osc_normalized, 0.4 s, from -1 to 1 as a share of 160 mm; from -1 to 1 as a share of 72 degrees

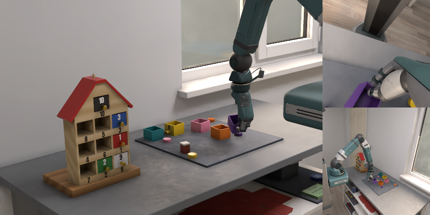R 484 -14 91, 54 -27 -80, -72 35 -60, 1, tips 15 39 125, 21 54 126, 4 55 125. Base. Camera -755 1270 638, 77 -58 -26, -61 -79 -3

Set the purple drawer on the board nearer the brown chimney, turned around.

[0.002, -0.004, 0.057, -0.002, -0.002, -0.006, 1.00, 0.000, 0.000, 0.000, 0.000, 0.000, 0.000, 0.000, 0.000, 0.000, 0.000, 0.000, 0.000]
